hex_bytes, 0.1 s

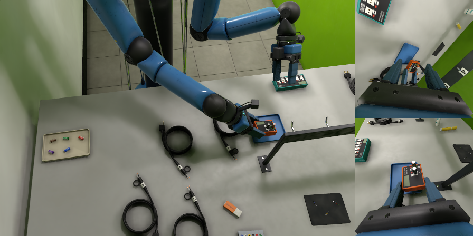R 292 918 471, 76 65 -1, 14 -18 -97, 54. L 388 833 624, 7 75 -66, 46 -61 -65, 60. Base. Camera 991, 1 87 49, 100 -1 0

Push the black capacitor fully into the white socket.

8197B18737F38488E18668167FC7F78008008005CB800800800
